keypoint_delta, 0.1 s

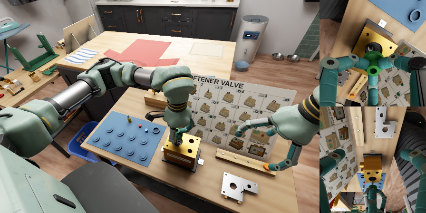R 257 408 225, -26 96 11, -78 -14 -61, 110, tips 0 -63 147, 55 31 147, -55 31 147. L 26 484 321, 0 100 0, -60 0 80, 16, tips 0 17 132, 13 -7 132, -13 -7 132. Base. Camera 651, -6 72 69, 100 8 0

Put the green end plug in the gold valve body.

R500500500497499497504501502i500500500m500500500 L500503500509500489492500512t500493496i491506493m509504494 B500500500
